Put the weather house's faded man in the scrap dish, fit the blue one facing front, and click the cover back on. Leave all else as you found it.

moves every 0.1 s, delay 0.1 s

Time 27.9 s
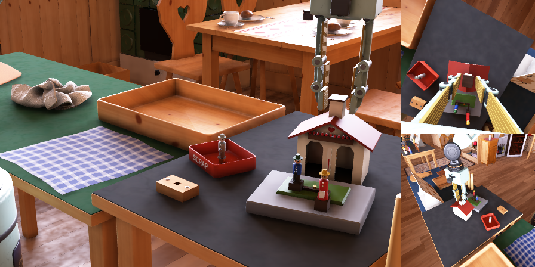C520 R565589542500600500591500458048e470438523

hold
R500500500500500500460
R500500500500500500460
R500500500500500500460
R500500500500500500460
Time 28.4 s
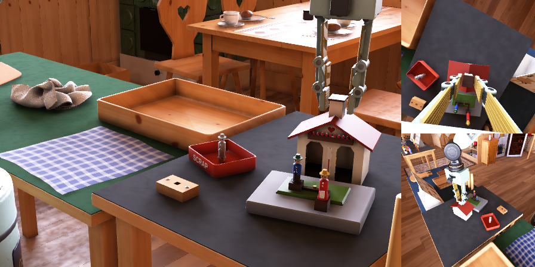C520 R565589542500600500591500458031e470437523

hold
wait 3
R500497500
R500492500
R499482497
R497473493
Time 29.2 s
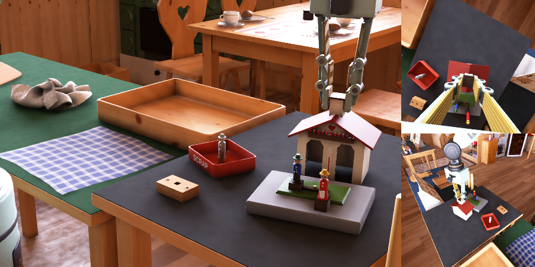C520 R565587542500600500591500458030e468436522

R492466484
R489464476
R485467467
R483473462
R482476460
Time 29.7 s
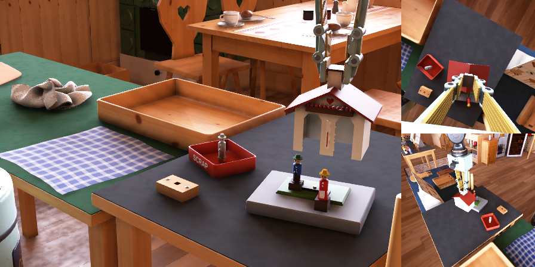C520 R560571532501600501591499458030e457430516

R483478460
R483486460
R483498463
R489517475
R495532488
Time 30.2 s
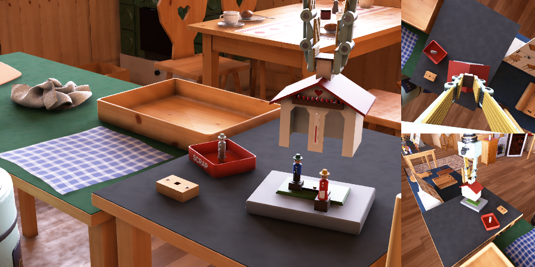C520 R551562511501600502591500458030e445424507

R500535497
R499528500
R499517500
R500509500
R500503500
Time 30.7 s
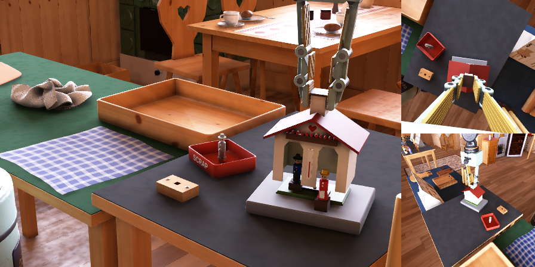C520 R549577508500600500591500458030e451427507

hold
hold
hold
hold
R500502500
R500505500
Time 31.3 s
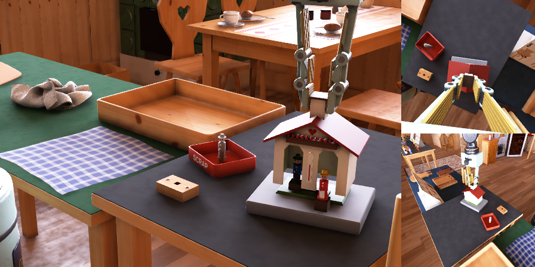C520 R549578508500600500591500458030e452427507

R500508500
R500509500
R500509500
R500509500
R500509500
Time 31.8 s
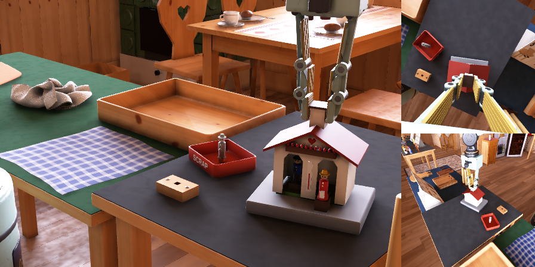C520 R549583508500600500591500458030e455428507

R500508500
R500510500
R500511500
hold
hold
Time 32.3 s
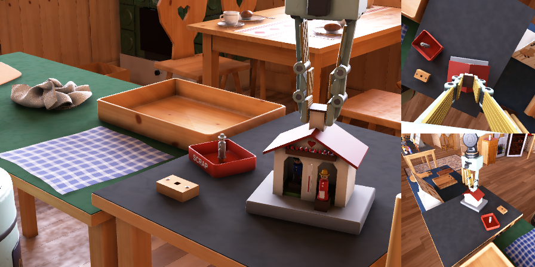C520 R549583508500600500591500458030e455428507

hold
R500508499
R500505500
R500502500
R500499500
hold
hold
R500499500500500500518
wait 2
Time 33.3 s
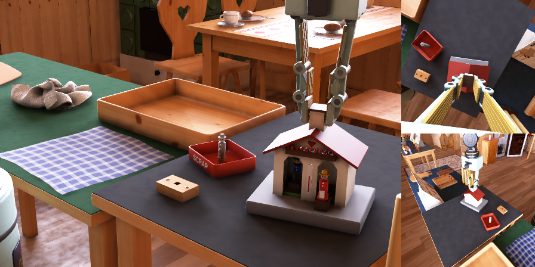C520 R549583508500600500591500458039e454428507

hold
hold
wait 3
R500497500
R500493500
R500483500
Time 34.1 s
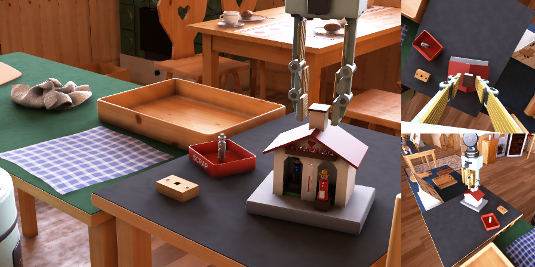C520 R549582508500600500591500458048e454428507

R499474498
R496466491
R493464483
R488472473
R484483464
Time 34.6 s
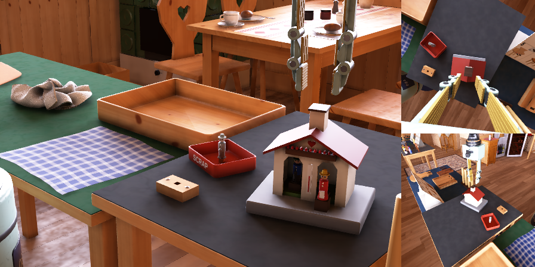C520 R547566503501600500591499458048e445424505

R481491458
R481495458
R484497463
R487499470
R491499481
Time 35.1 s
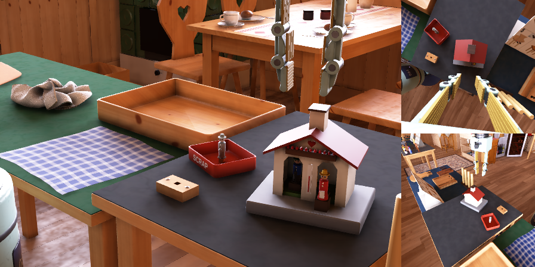C520 R538562483501600502591500458048e435420498

R496500490
hold
hold
R499500500
hold
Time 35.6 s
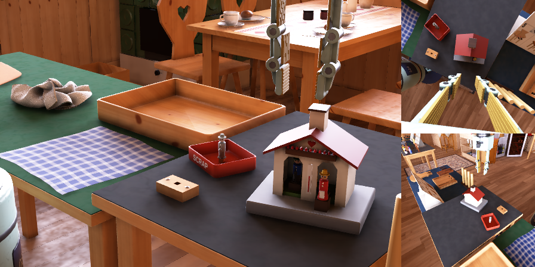C520 R536562479500600501591500458048e434420497

R500500500
hold
hold
R501500500
hold
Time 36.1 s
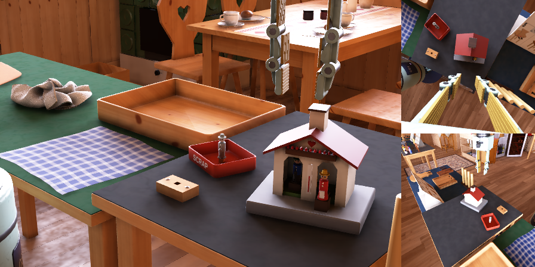C520 R536562479500600500591500458048e434420497

hold
hold
hold
hold
hold
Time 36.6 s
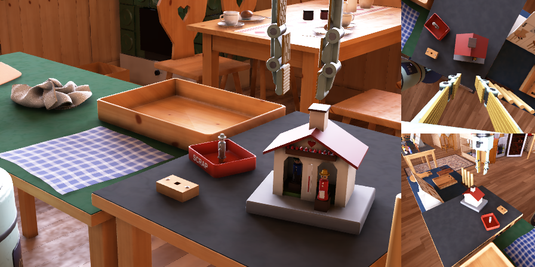C520 R536562479500600500591500458048e434420497

hold
hold
hold
hold
hold
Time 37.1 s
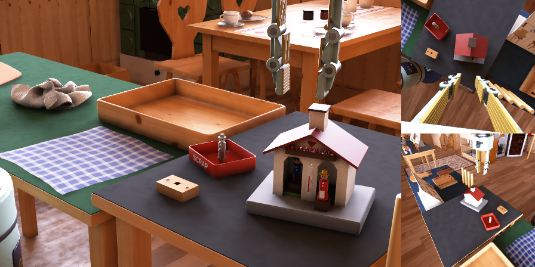C520 R536562479500600500591500458048e434420497

done
